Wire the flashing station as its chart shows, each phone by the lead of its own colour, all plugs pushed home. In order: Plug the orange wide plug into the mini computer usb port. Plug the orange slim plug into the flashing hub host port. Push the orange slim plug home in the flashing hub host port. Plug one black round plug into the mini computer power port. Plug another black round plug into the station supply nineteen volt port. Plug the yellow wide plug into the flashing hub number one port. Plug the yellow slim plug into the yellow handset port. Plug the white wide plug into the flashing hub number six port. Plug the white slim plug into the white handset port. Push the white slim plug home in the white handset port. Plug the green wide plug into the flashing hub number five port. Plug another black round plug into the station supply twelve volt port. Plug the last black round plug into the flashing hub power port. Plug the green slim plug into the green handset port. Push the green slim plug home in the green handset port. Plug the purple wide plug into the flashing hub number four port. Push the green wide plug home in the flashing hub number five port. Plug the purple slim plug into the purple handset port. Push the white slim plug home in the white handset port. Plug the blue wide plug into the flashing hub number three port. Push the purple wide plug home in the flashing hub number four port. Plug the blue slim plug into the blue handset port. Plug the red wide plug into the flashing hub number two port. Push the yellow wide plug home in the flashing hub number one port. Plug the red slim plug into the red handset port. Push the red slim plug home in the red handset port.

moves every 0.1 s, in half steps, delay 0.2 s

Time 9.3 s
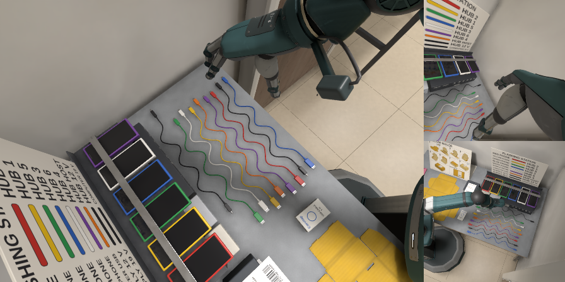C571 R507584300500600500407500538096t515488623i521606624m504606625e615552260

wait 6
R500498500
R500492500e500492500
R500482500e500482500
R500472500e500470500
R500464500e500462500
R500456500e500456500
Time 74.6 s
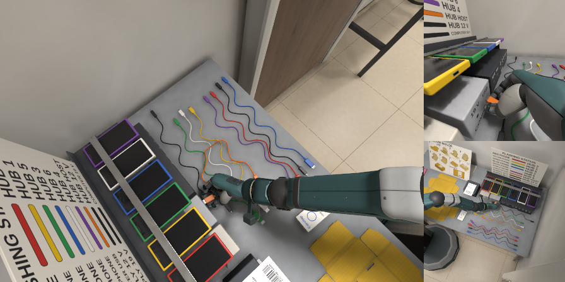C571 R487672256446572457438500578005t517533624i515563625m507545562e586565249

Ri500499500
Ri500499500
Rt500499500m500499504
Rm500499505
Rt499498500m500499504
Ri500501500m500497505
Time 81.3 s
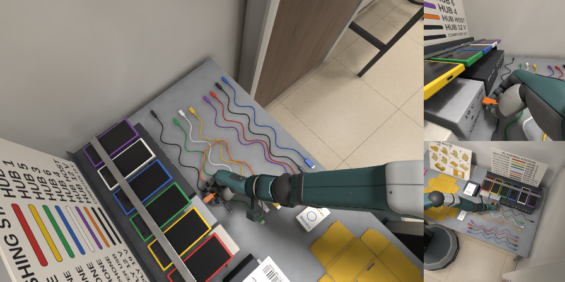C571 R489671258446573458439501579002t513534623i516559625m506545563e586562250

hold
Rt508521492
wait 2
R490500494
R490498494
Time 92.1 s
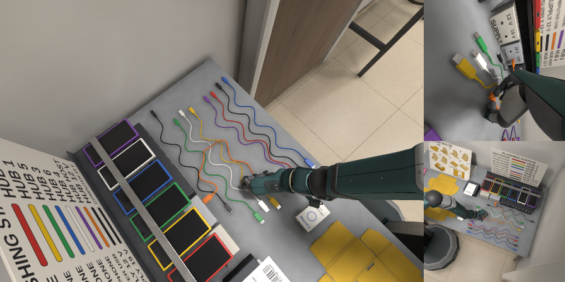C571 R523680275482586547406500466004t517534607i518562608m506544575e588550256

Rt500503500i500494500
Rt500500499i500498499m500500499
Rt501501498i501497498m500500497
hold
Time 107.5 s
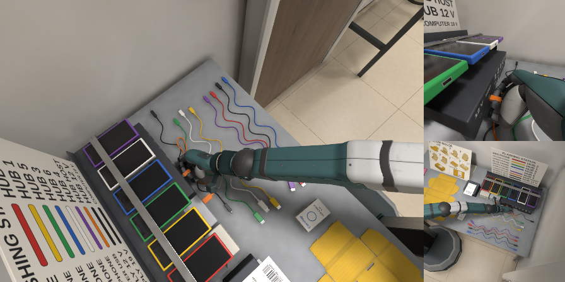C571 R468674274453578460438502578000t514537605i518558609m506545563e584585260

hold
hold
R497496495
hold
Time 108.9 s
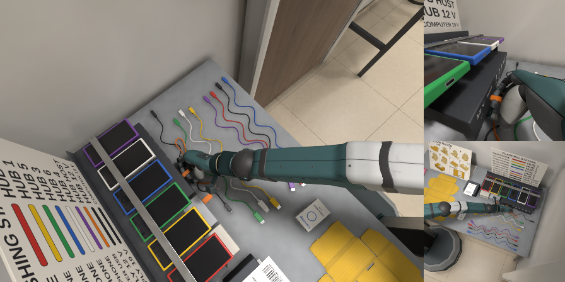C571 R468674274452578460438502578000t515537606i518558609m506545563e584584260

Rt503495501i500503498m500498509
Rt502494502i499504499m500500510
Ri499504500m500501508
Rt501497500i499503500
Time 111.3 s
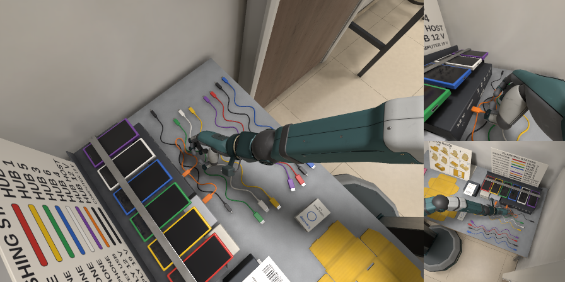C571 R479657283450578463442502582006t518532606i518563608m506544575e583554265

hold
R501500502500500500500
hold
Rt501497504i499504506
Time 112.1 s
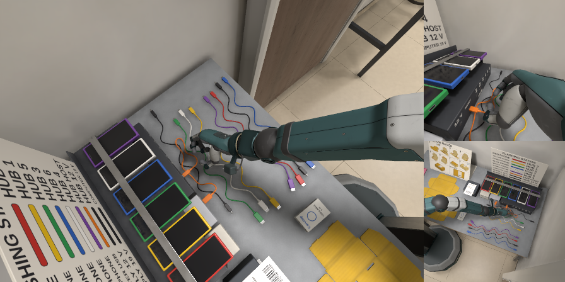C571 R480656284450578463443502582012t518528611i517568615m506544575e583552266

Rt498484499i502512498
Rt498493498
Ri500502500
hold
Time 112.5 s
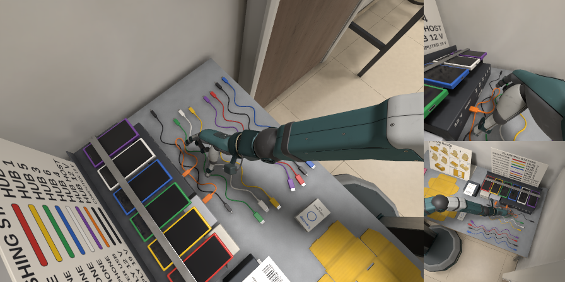C571 R480656284450578463443502582068t517491624i515605624m506544575e583552266

Rt500513501i500485502
Rt500517501i500488502
Rt500516501i500487501
Rt500512500i500489500
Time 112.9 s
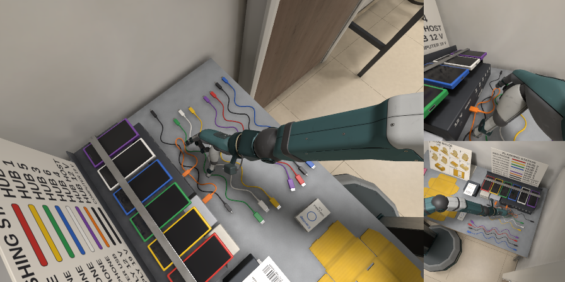C571 R480656284450578463443502582061t515494624i515598625m506544575e583552266

Rt500513500i500489500
Rt500507500i500489500
Rt500505500i500495500
Rt500503500i500495500
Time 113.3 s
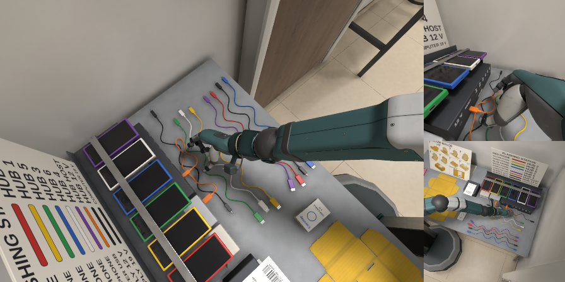C571 R480656284450578463443502582037t515512624i516584626m506544575e583552266

Ri500496500
Rt500503500
Rt500504499i500494499m500500499
Rt499500500i500499500
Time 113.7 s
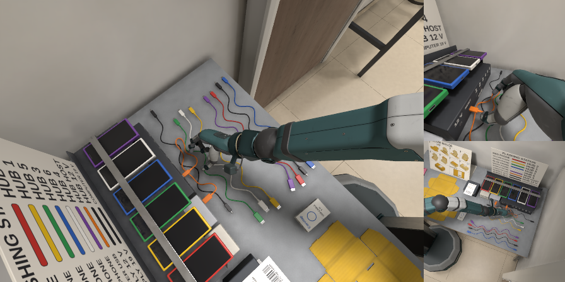C571 R480656284450578463443502582030t515515624i516578626m506544575e583552266

Rt499500500
Rt500499500
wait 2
R524482469496502509500
R549462439491502516500
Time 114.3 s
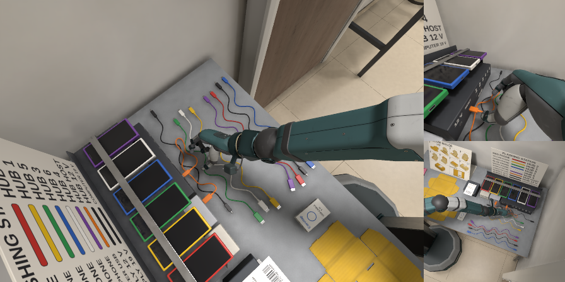C571 R480656284450578463443502582028t515517624i516576626m506544574e583552266

R564452421490502519500
R561458428490500519500
R539476451492500514500
R515492478496500505500
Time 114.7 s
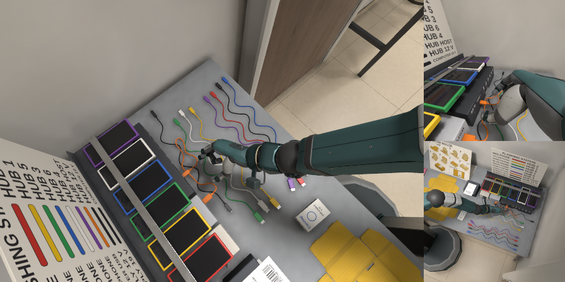C571 R489649273441570460444500583028t515517624i516576626m506544574e584542262

hold
R497500495
B501500500
B508500500
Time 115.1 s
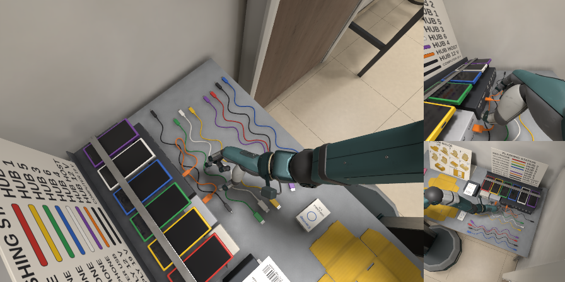C571 R492647269439567458444500583028t515517624i516576626m506544574e585537260

B522500501
R500502504 B539500505
B551501511
B558501511
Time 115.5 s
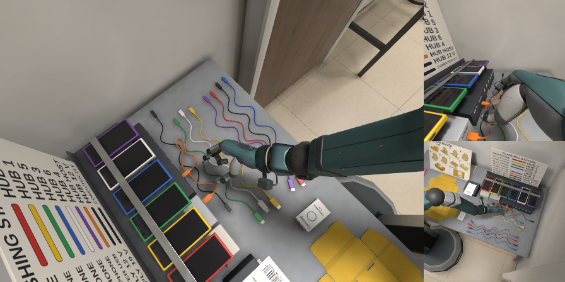C571 R491646273438567459445500583028t515517624i516576626m506544574e583537264

B559502511
B555502509
B546502507
B533502504
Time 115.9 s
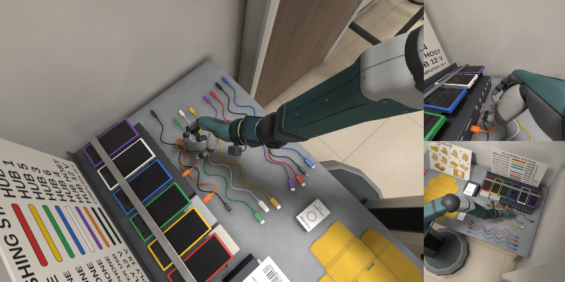C571 R475647291439567458443500583028t515517624i516576626m506544574e569537281

B517502503
hold
hold
hold
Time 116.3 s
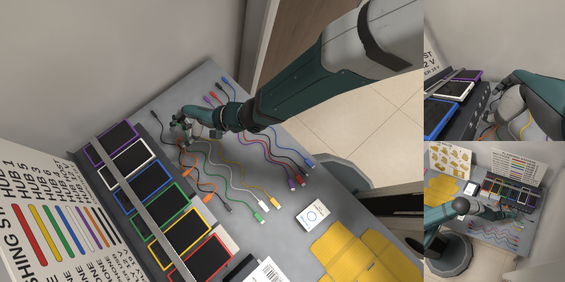C571 R467647298439567457442500582028t515517624i516576626m506544574e560537290

hold
hold
hold
hold
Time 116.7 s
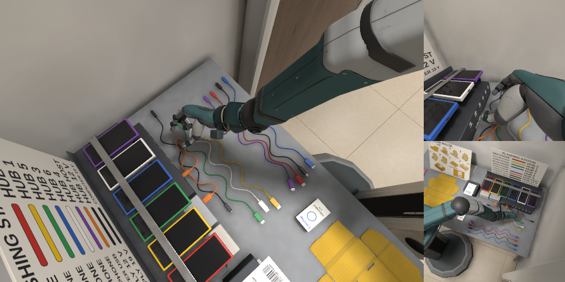C571 R467647298439567457443500582028t515517624i516576626m506544574e560537291

hold
R516520475500496500500t500503501i500496500 B500500500
R531538449500492500500t500512501i500488500
R540550435500490500500i500488500
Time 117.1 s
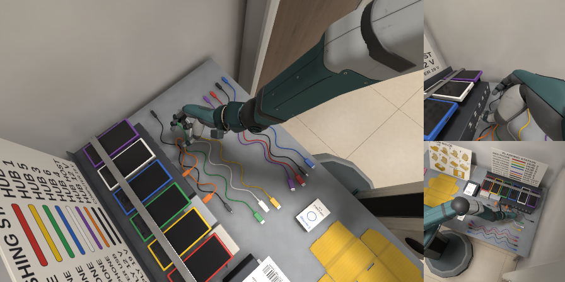C571 R468647298439567457443500582028t515517624i516576626m506544574e560537291

R534550441500490500500t500512500i500494500
R530566451500492500500t500506499i500495499
R521572463498494501500i500495499
R511552478t501509497i501487497m500500498
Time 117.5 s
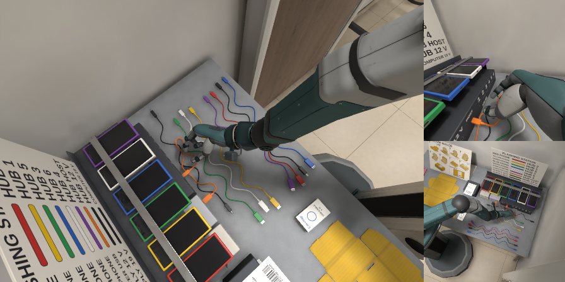C571 R475657286442567454437500578010t515529625i516566626m506544574e558542286

R504520491t500503499i500497499m501500500
Rt501510497i501491497m500500498
Rt499496502i499506502m500500502
hold
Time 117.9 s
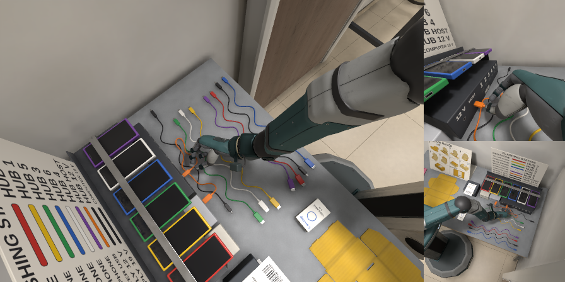C571 R477666282443567452436500577000t516535623i516557624m506544573e556550284

Rm500500502
hold
R501500502t500499500
hold
hold
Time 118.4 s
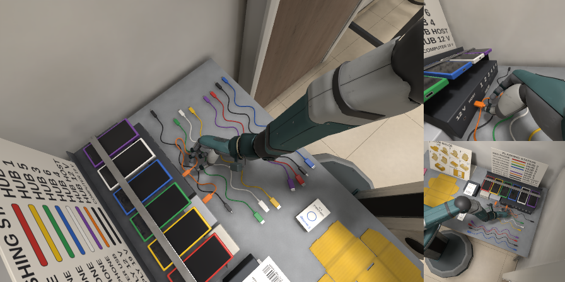C571 R477666282443567452436500577006t515532625i515562626m506544575e556550284

R496506497
R492512493500498500500
R491516491
R489514492
R492514493500498500500
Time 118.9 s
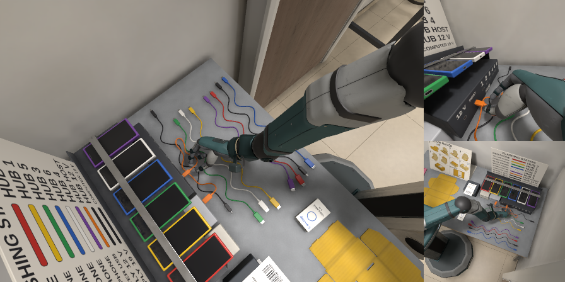C571 R477667282443567452436500577006t515531625i515562626m506544575e556551284

R494514494
R496512497
R497510499
hold
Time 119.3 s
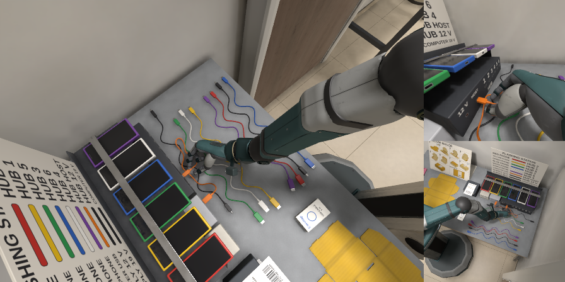C571 R475671280444567451435500576006t515531625i515562626m506544575e556555283

R500502500
hold
Rt500503499i500498499
Rt501509498i501492498m500500498
Rt500503499i500498499m500500499
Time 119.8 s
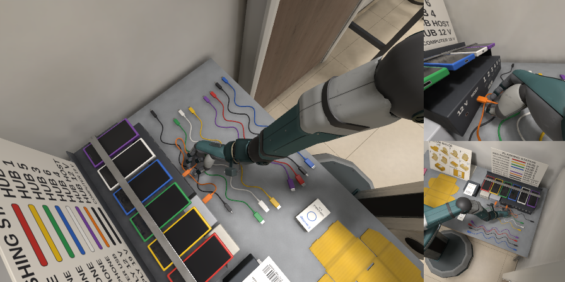C571 R474672280444567451435500576006t515532625i515562626m506544575e555556283

Rt501508498i501493498m500500498
Rt501512496i502488496m500500497
Rt502516494i503485494
Rm500500497
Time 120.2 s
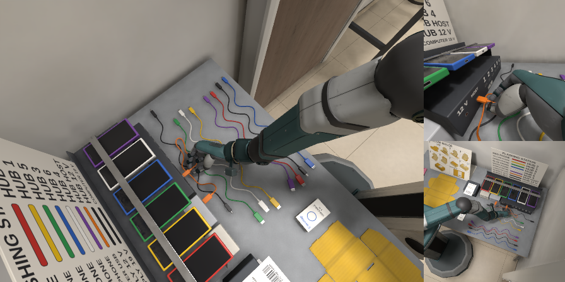C571 R474672280444567451435500576000t516537623i516557624m506544573e555556283

Ri502487495m500500497
Rm500500497
Ri502486495m500500497
Rt501515494m500500497
Ri503486494m500500497
Rt501516494i502486494m500500497
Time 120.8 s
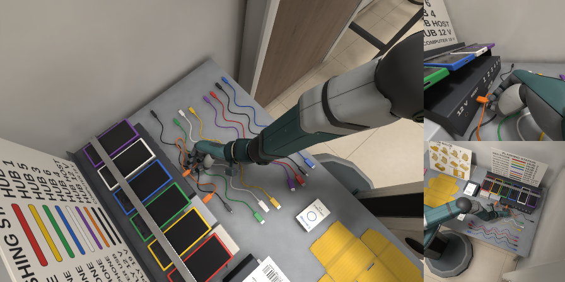C571 R474671280444567451435500576000t516539623i516554624m506544568e555556283

Rm500500497
R499498498m500501498
R499498498t501509497i501492497
R498498496t500503499i500498499
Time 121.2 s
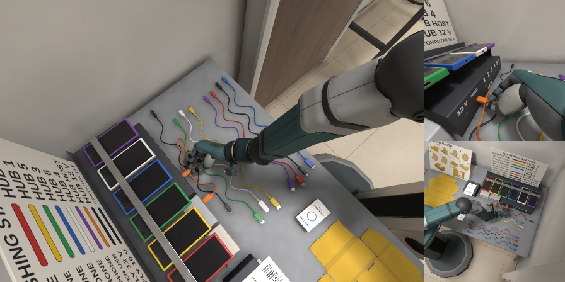C571 R474671280444567451435500576000t516540623i517554624m506544564e555556283

R496498497m500500501
R495498496i501497499m500500502
R495500496t501505499i501495499
R495500496500498500500t502506498i501494498
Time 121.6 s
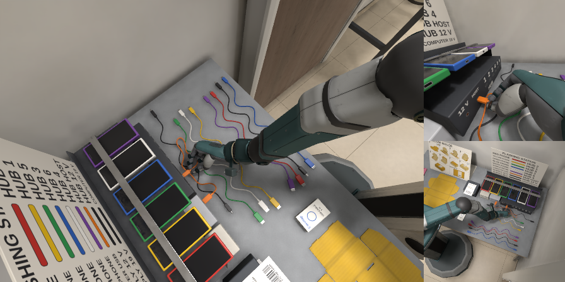C571 R474671280444567451435500576000t515539623i516555624m507545563e555556282

R494500497t502507498i501493498m500499501
R493500495
R493500495t502503499i501497499m500499502
R492500493i500497499m500500502
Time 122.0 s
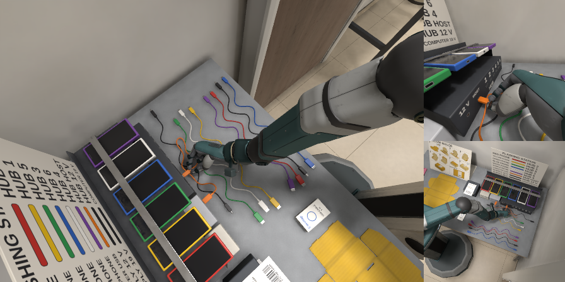C571 R474671279444567451434500575000t514540623i516554624m507545565e555556282

Rm500500502
R491500491m500500502
R491500491501498502500
hold
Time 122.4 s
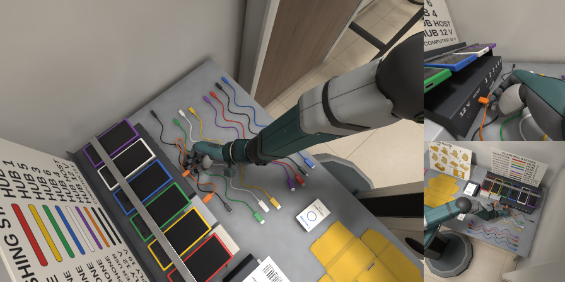C571 R473671279444567451434501575000t514540623i516555624m507544567e555556282

hold
hold
hold
hold
hold
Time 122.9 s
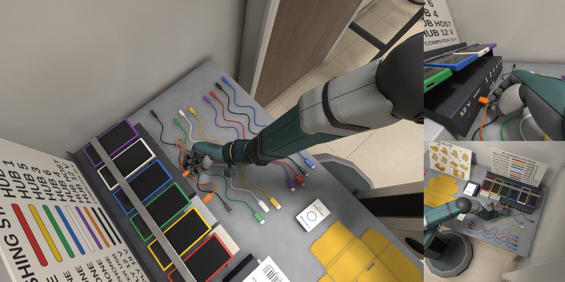C571 R473671279444567451434500575000t514540623i516555624m507544568e555557282

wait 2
R495500496500500500500
R496500497m500500501
R497500499t501500500i500499499m500500502
R500500500t501495501i500504500m500499503
R500500500t501492501i499507501m500499504
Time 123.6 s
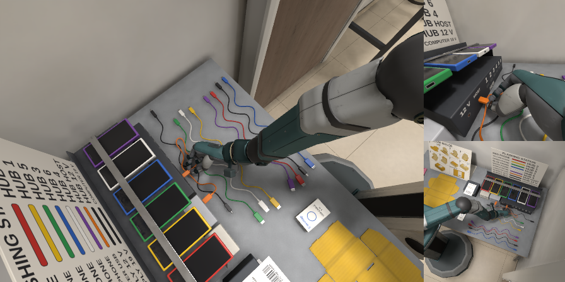C571 R473671279444567451434500575000t514540623i516555624m507544569e555556282

R503500501t500492501i499507501
R504500503500500500500i499507501m500500502
R506500506500502500500i500503501m500501502
Ri500501500
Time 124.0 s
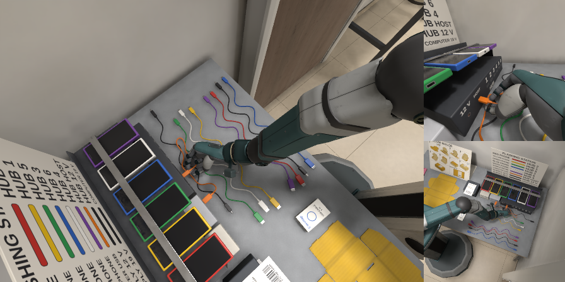C571 R474671279444567451434500575003t515533624i516560625m507543573e555556282

Ri500499500
R502500499500500500500
hold
R500498500
R504488503
R507476505t500504500i500496500
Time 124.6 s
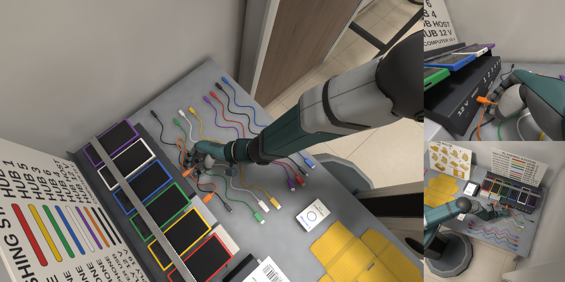C571 R474671280444567451435500576007t515531624i516562625m507544575e555556283

R513464511500502500500
R520456512i500495500
R529442498503498496500t500504500i500495500
R538434477508492493500i501495500
